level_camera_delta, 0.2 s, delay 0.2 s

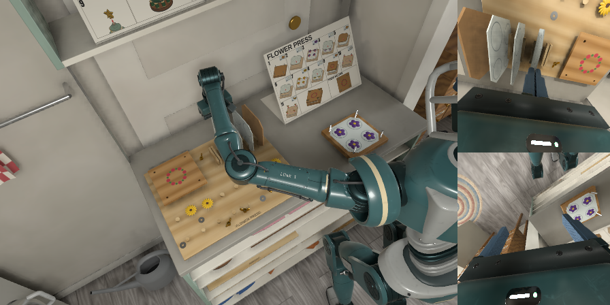R 642 658 696, 0 100 0, -99 0 -16, 110. L -132 799 751, 0 100 1, -87 0 -49, 1. Base. Camera 980, -10 79 61, 99 12 0

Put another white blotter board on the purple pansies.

R500500500 L534479441502500495499 B500500500
